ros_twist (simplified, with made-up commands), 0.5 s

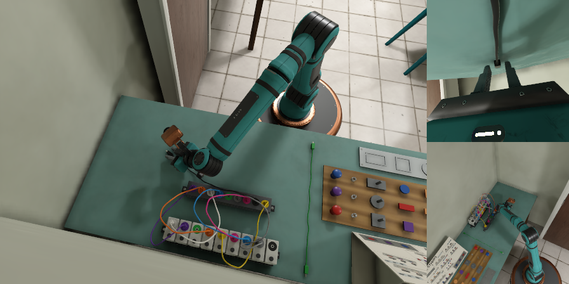R 808 -273 21, 7 -78 -62, 100 8 0, 31. Camera 1042 87 1002, -35 -23 -91, -59 81 2

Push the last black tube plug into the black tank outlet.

twist: {linear: {x: 0.000, y: -0.001, z: -0.003}, angular: {x: 0.00, y: 0.01, z: 0.00}}
gripper: {position: 0.000}
